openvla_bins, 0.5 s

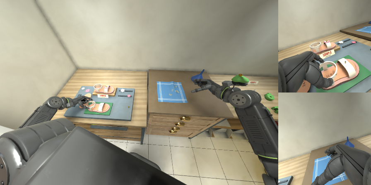R 313 -38 526, -75 6 65, 46 -66 59, 81, tips 13 -10 103, 18 89 104, 3 90 105, -11 90 102, -24 88 86. L -357 88 667, 48 59 65, -9 77 -63, 31, tips 13 -14 104, 13 -79 106, 5 -37 53, -8 -34 48, -18 -34 44. Base. Camera 665, 0 -63 -78

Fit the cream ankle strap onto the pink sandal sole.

128 128 128 128 128 128 255 128 128 128 128 128 128 128 128 128 128 128 128 128 128 128 128 131 131 128 128 128 49 128 128 128 128 128 128 128 128 128 128 128 128 128 128 128 128 128 128
